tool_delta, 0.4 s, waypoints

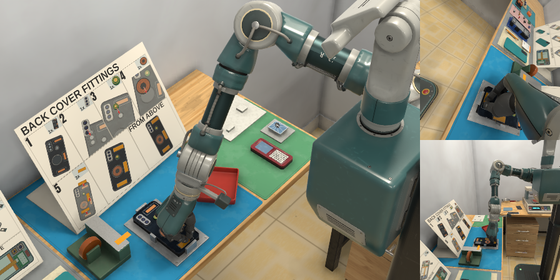R -72 1256 941, 19 97 18, -75 26 -61, 0, tips 15 38 125, 17 49 125, 6 44 68, -10 41 61, -22 40 55. Base. Camera 1294, -1 70 71, 100 1 0

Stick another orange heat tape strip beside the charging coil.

R500503497500500499500t502505498i500498500m500500500r500500500l500500500 B500500500
